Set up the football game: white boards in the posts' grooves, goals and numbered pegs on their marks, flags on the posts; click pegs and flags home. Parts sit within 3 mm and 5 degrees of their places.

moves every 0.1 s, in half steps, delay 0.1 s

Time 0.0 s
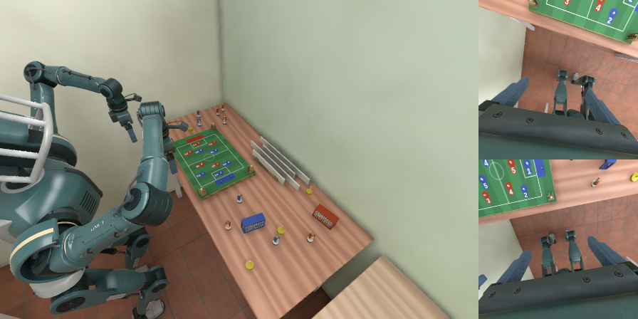C546 R436652390500600500556500417110e450608317 L381659442500600500557500418110e309601460

hold
R500494500 L500494500
R500482500e500482500 L500482500e500482500
R500466500e500466500 L500466500e500464500
R500462500e500460500 L500462500e502458501
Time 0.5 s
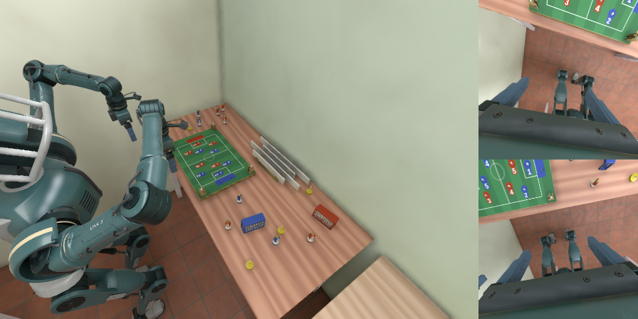C546 R436649390500600500556500417110e450607317 L381657442500600500557500418110e308600460

R500474500e500470500 L500474500e502470501
R500488500 L500488500
R500498500
hold
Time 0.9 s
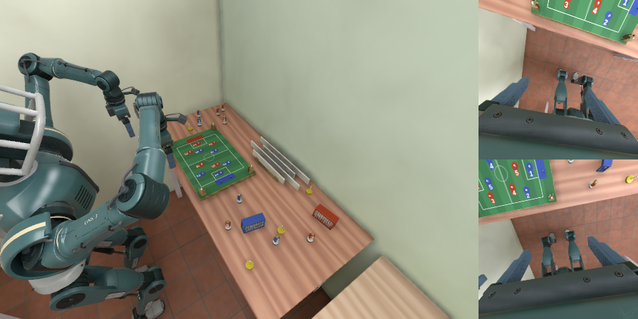C546 R436644390500600500556500417110e450601317 L381652442500600500557500418110e309594460

hold
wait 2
B503497500
B508493499
B514488499
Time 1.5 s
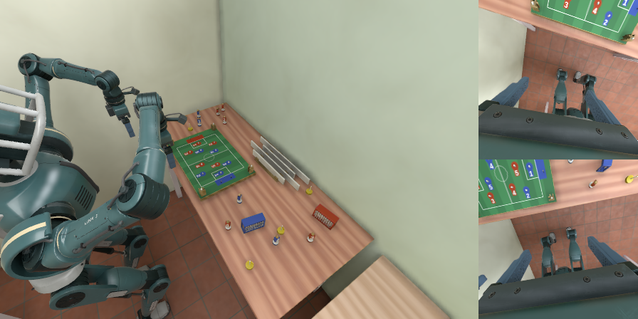C546 R436644390500600500556500417110e450601317 L381652442500600500557500418110e309594460

B519484498
B524479498
B528475498
B533472497
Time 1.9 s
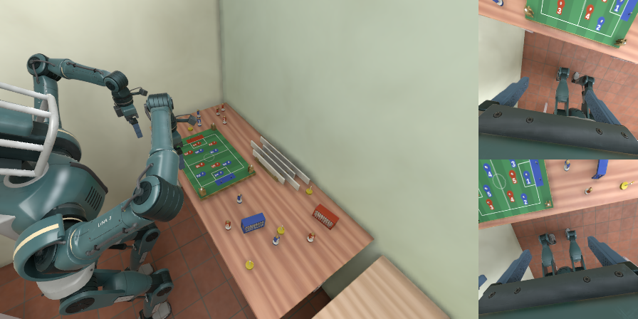C546 R448644388500600500555500417110e463601315 L393652440501600500556500417110e323594458

B537469497
B540466496
B541464497
B543462496
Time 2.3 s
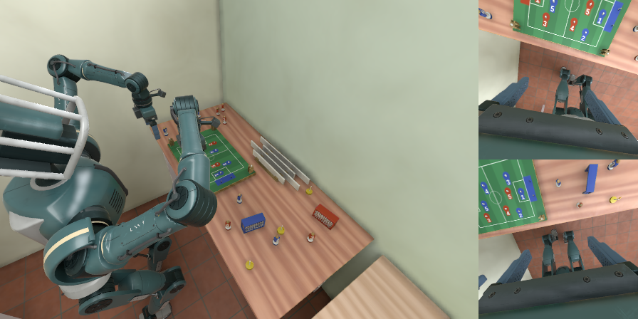C546 R466644386500600500555500416110e479601313 L412652438500600500556500417110e339594457

B545461496
B546461496
B546460496
B545461496
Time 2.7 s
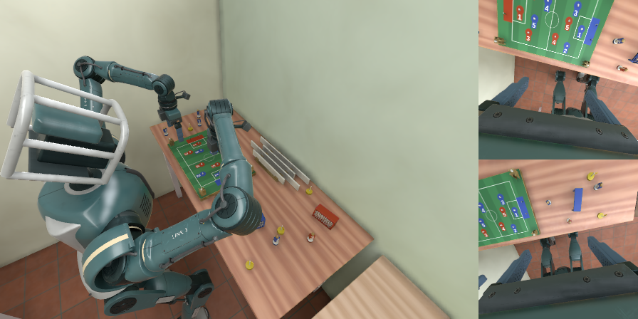C546 R491644381500600500554500416110e503601308 L437652434500600500555500416110e365594454

B543462496
B542464497
B538467497
B535470497
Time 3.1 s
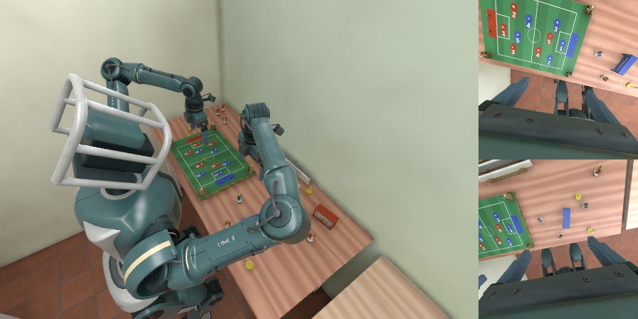C546 R516644377500600500553500415110e526601304 L462652430500600500554500416110e390594451

B531473497
B528476497
B523481498
B518485499
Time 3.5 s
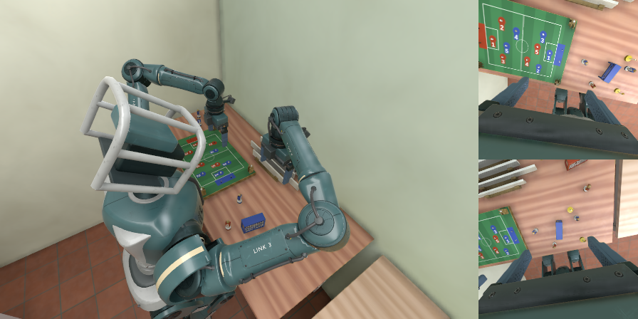C546 R534644373500600500552500415110e544601300 L481652427500600500553500415110e409594448

B512489499
B507494499
hold
hold
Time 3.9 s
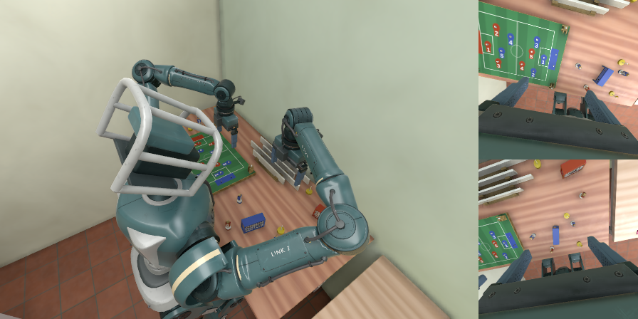C546 R542644372499600500552500414110e551601299 L489652426500600500553500415110e417594447

hold
hold
hold
hold
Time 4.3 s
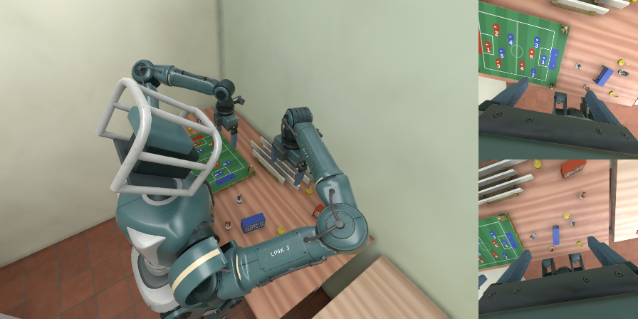C546 R541644372500600500552500414110e551601299 L488652426500600500553500415110e417594448

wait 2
L499500502500498500500
L496498507497494500500
L493496515496490499500
L488494521494486498500e476506501
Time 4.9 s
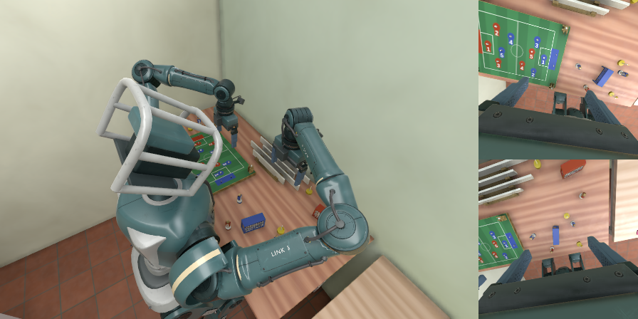C546 R541644372500600500552500414110e551601299 L488652427500600499554499416110e416594448

L484494526493482499500e472506500
L481494529490480499500e469510500
L479494532486476498500e462518502
L475494536484472497500e456522503
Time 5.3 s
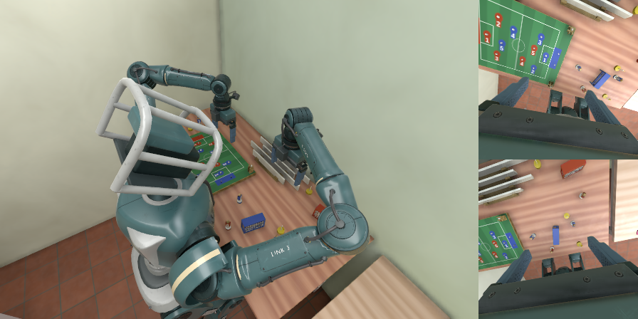C546 R541644372500600500552500414110e551601299 L485651432502600494564494423110e411596448

L471494538481470497500e455526504
L468498538477470496500e452532504
L466502537474468497500e449538505
L466504537471468494500e452544504
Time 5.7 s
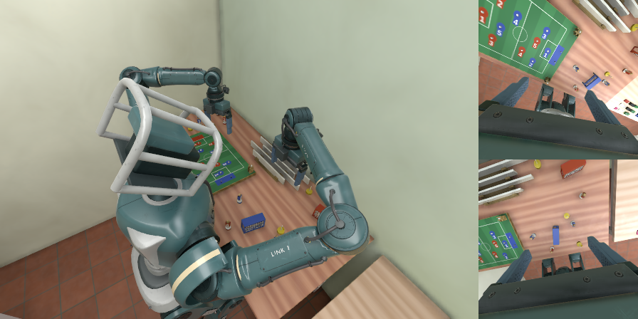C546 R541644372500600500552500414110e551601299 L478650440507597478579481442110e399604449

L466508534467468496500e454550506
L467514530464468496500e458558507
L473518527460470495500e464564509
L478522520457474495500e471568510
